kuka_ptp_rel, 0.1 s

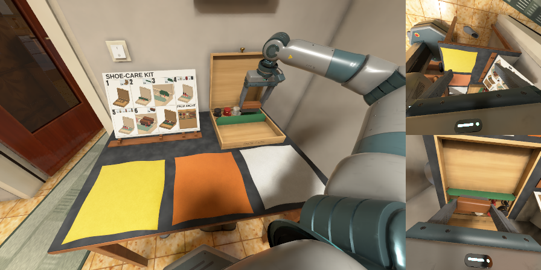R joints 122 73 -108 105 -89 90 -129, 572 -517 130, 24 -9 -97, 35 94 0, 97. L joints 116 60 -86 87 128 -99 -50, 566 336 282, 1 -50 -87, 100 1 0, 128. Torso joints 466. Head -26 41. Camera 130 -37 459, 67 -33 -66, -43 -90 0

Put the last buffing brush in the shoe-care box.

R: PTP_REL {A1 -0.89, A2 0.41, A3 -0.08, A4 -1.69, A5 -0.42, A6 -1.01, A7 -2.56}
R: GRIP(86.1)
